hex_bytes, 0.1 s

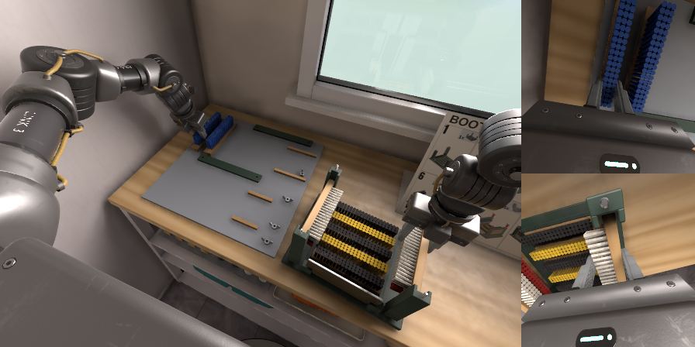R 344 512 246, 1 100 0, 86 -1 -52, 45. L -217 577 689, 14 94 30, 90 0 -43, 20. Base. Camera 630, 0 76 65, 100 0 0

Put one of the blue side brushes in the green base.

800800800800800800AE4800800800800800800FF3800800800
